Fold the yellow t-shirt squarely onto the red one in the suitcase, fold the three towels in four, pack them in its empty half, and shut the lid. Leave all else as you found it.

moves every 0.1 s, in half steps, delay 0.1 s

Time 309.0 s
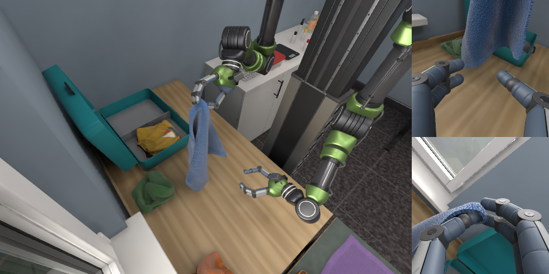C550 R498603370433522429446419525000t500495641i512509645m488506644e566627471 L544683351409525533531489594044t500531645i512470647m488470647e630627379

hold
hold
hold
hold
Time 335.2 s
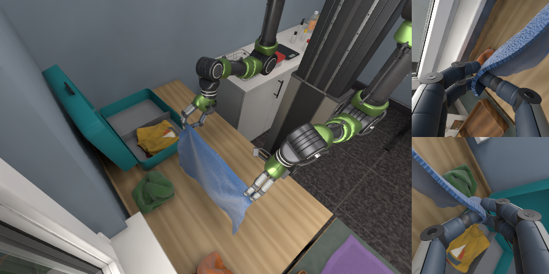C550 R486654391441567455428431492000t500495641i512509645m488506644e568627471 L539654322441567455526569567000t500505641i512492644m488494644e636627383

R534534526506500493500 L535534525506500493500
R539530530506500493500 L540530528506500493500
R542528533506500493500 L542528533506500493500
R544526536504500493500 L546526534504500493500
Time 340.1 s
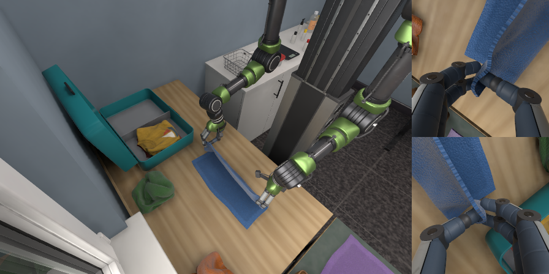C550 R507706410470593477409465477000t500495641i512509644m488506644e571627473 L560706337470593477545535582000t500505641i512492644m488494644e637627384

R465540477506500493500 L465540471506500493500
R467542478507500492500 L467542472507500492500
R471544479507500492500 L468546474507500492500
R472544482507500490500 L472546475507500490500
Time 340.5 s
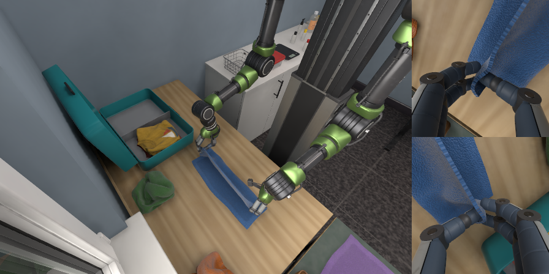C550 R501713406475595480408470476000t500495641i512509644m488505644e562627466 L555712332474595481547530583000t500505641i512492644m488494644e627627377

R474544482510500488500 L475546478510500488500
R475544485510500486500 L477544479510500488500
R479542488510500488500 L480540482510500488500
R484536491507500490500 L484536485507500490500
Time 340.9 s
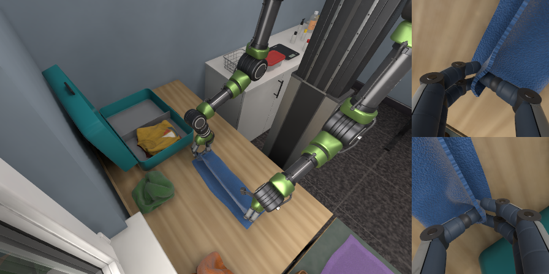C550 R497720403481597485406478475000t500495641i512509644m488505644e552626458 L551720329480597485548522585000t500505641i512492644m488494644e617626369

R491524495
L497512497
hold
hold
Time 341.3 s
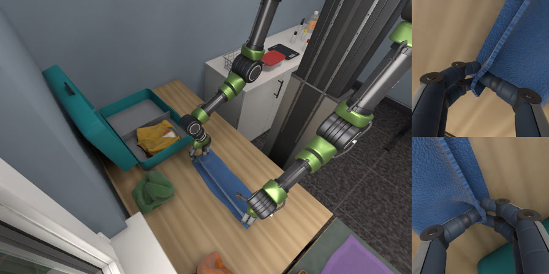C550 R496723402484598487405481474000t500495641i512508644m488505644e548626454 L549723328483598487549519585000t500505641i512492644m488494644e612625365

hold
hold
R500500500
hold
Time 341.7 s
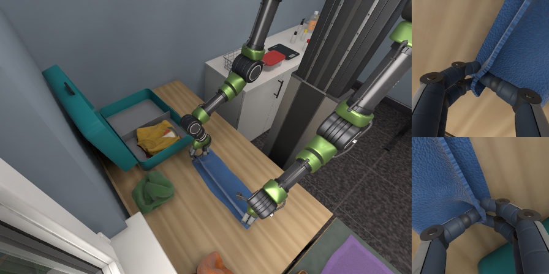C550 R496723403484598487405481474000t500495641i512508644m488505644e548626454 L550723328483598487549519585000t500505641i512492644m488494644e612625365

R502506501503500497500 L504504501503500497500
R503510503506500493500t500522487i500480490m500483491 L505510504504500493500t500479487m500517491
R503514503507500492500t500519489i500482492m500485493 L506514502507500492500t500480488i500519491m500516492
R501514502507500492500t500518490i500483492m500486493 L502514501507500492500i500518491
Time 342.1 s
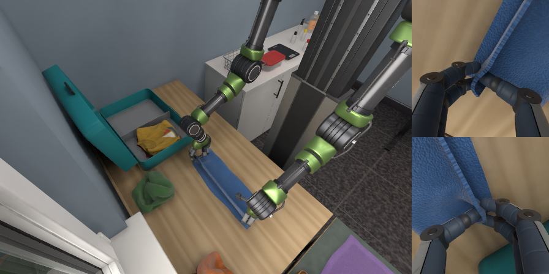C550 R496725403486598489405484474000t500495642i512508644m488505644e546625452 L550725328486598489550516585000t500506641i512492644m488494644e610624364

R499510502t500512494i500488495m500491496 L502510499506500493500t500486493i500513495m500511495
R498506501503500497500t500499500i500499499m500502500 L501506498t500501501i500501500m500498500
R496500501t500489504i500507502m500510503 L501502498t500511504i500492502m500490502
R496498501t500488504i500508502m500511503 L499498496t500513505i500490503m500488503
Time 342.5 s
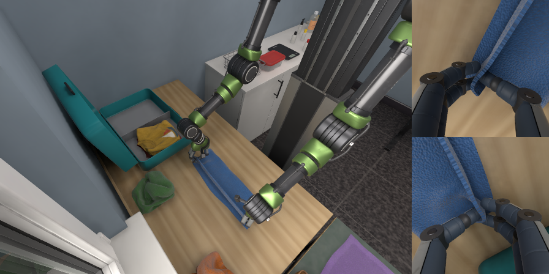C550 R496726403489599491404487474000t500492642i512510645m488508645e543624450 L550726328489599492550513586000t500508642i512491645m488491645e607623361

R494496498t500483504i500513502m500515502 L496496493t500517504i500486502m500486502
R493496496t500493501i500506501m500507500 L494494492t500508501i500493501m500493501
R489494495t500492500i500508500m500508500 L492494491t500507500i500493500m500493500
R487492494t500498500i500503500m500503500 L492492491t500502500i500497500m500497500
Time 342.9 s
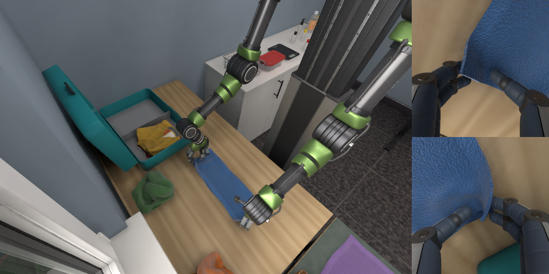C550 R495726402489599491404487474024t500479646i512520647m488520647e542624449 L549726326489599492550513586025t500522646i512480647m488480646e605622360

R485486494t500495500i500505500m500505500 L491488489498500501500t500504500i500495500m500495500
R485482494498500501500 L491482487m500497500
R487476494497500503500 L491474487496500505500
R490472497494500507500 L495470490496500505500
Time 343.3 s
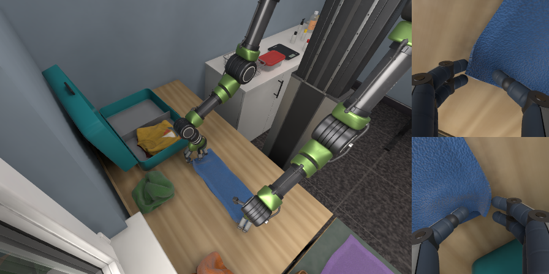C550 R492723401488599491405486474033t500474646i512524647m488525647e541623449 L547724324488599491550514586033t500526646i512475647m488475646e605622360

R496466501494500507500 L499466496494500507500
R500464506493500508500 L506464500493500508500
R505460510493500508500 L512460503493500508500
R511460513493500508500 L517460507493500508500
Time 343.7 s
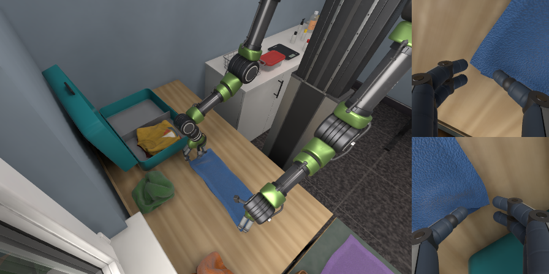C550 R491718401484598487405481474034t500474646i512525647m488525647e546625453 L547718324484598488549519585034t500526646i512475647m488475646e610624364

R513462514493500508500 L516462509493500508500
R513464514493500508500 L518464509493500508500
R511468513496500507500 L516468509494500507500
R511472513496500505500 L515472506496500505500
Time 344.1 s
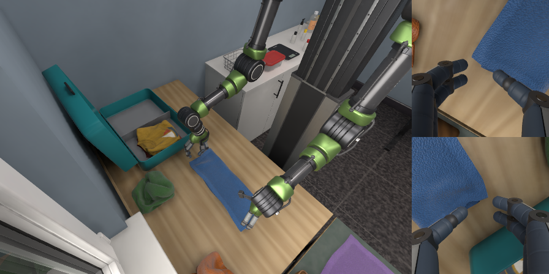C550 R493712403480597484406476475034t500474646i512525647m488525647e552627458 L550712325480597484548524584034t500526646i512475647m488475646e617626369

R508480509 L509480505497500503500
hold
R502496501499500502500
R502498501
